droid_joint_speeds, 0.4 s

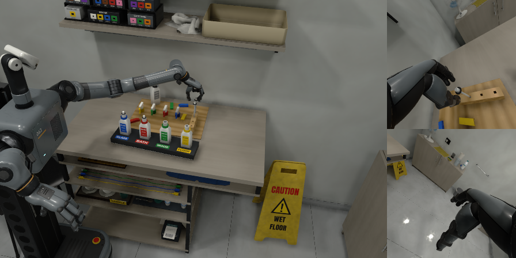R joints -32 78 67 135 92 -88 28, 390 -409 1210, 0 0 -100, 100 0 0, 96, tips 17 -13 122, 29 106 123, 6 107 125, -18 107 121. L joints 36 60 -3 59 51 -68 3, 634 643 1015, 0 1 -100, -95 -31 0, 37, tips 17 -20 124, 26 -74 125, 6 -73 125, -13 -40 66. Torso joints 680. Base. Camera 858 -987 2051, -11 79 -61, 99 16 4

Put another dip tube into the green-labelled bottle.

[0.00, 0.00, 0.00, 0.00, 0.00, 0.00, 0.00, 0.00, 0.000, 0.000, 0.000, 0.000, 0.000, 0.000, 0.000, 0.000, 0.000, 0.000, 0.000, 0.000, -0.03, -0.04, -0.01, -0.02, -0.03, 0.06, 0.03, 0.78, 0.000, -0.016, 0.000, -0.003, 0.023, 0.000, 0.000, 0.021, 0.000, 0.000, 0.000, 0.000, 0.000, 0.000, 0.000, 0.000]
